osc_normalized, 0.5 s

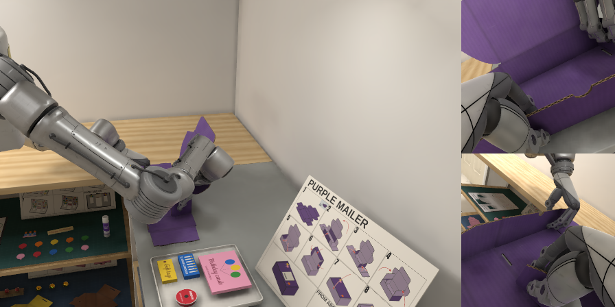R 536 -119 41, -19 6 -98, -19 98 10, 0, tips 18 45 133, 26 61 136, 6 56 135, -11 52 131. L 485 95 22, -3 -17 -99, -98 19 -1, 0, tips 17 -41 133, 22 -53 133, 5 -55 133, -12 -57 130. Base. Camera 4 -1250 817, 49 76 -43, 85 -52 3

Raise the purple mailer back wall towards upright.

[0.007, 0.035, 0.043, -0.071, -0.060, -0.295, 1.00, 0.000, 0.000, 0.000, 0.000, 0.000, 0.000, 0.000, 0.000, 0.000, 0.000, 0.000, 0.000, 0.002, 0.000, -0.001, 0.000, 0.000, 0.000, 1.00, 0.000, 0.000, 0.000, 0.000, 0.000, 0.000, 0.000, 0.000, 0.000, 0.000, 0.000, 0.000, 0.000, 0.000, 0.000]
